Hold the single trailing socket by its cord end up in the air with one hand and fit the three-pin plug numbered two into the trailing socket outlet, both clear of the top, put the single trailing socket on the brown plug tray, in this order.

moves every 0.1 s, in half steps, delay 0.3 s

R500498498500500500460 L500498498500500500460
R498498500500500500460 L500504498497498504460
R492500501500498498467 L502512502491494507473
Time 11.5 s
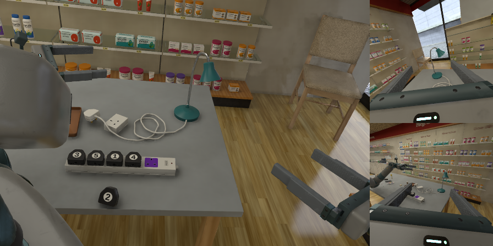C536 R574597364444507582583510556128e599658256 L447598456585507552551511415128e348650373

R485500504499498496500 L503526507482490513500
R479502507497496491500 L506540513472484520500
R474502510498494489500 L506552515468480525500
R472502510498494489500 L505558517463478528500
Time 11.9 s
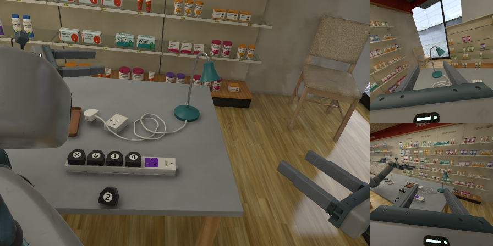C536 R573597364444507582582509556081e599658256 L447600456584510553552510415080e348649373

R470502511498494489500 L505560517463478528500
R470502511498494489500 L505560517461478528500
R470502511498494489500 L506560515461476530500
R470504511498494489500 L504560515461476530500
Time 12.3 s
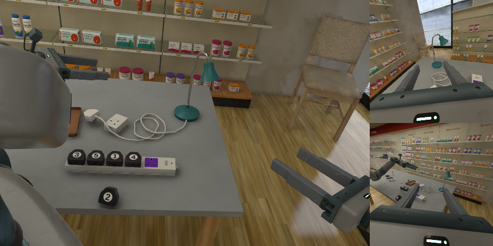C536 R569598366442512580581506558081e600656259 L448608459576530557559503419080e345641377

R470502511498494489500 L504560513463476530500
R470502511498494489500 L504560511463478530500
R470502511496494489500 L507562509461478530500
R470502511496494489500 L507562507461478530500
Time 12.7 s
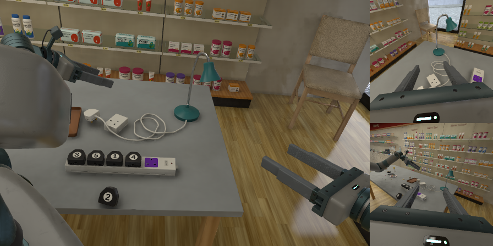C536 R565598369440516578580502560081e601654262 L449618462563553557569497427080e344628386

R470502511498494489500 L507562505461476530500
R470502511498494489500 L508562503463476530500
R470502511498494489500 L508562501463476530500
R472504510498494489500 L510562502463478528500
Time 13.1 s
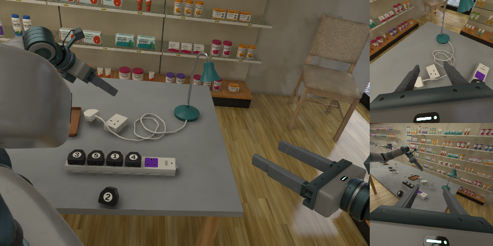C536 R560599371439521576578499563081e602651266 L450628464547573550577494437080e346612396

R472502510498494489500 L508564501461478528500
R472502512498494489500 L510564502461478528500e587386563
R472502510497494491500 L508562499463480526500e588404557
R476502508497496491500 L510558500470482523500e589428553
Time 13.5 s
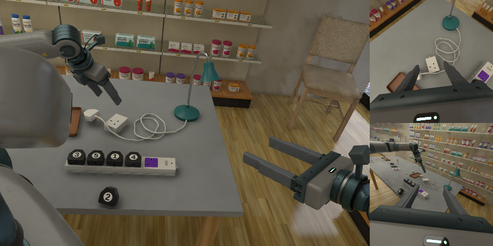C536 R555600374437526573575495566081e602648271 L452639465526589536586496450080e356588408

R483500505 L508552501477486517500e571452540
R489498502499498496500 L506548501
R494498499 L504536501493496505500
R496498497
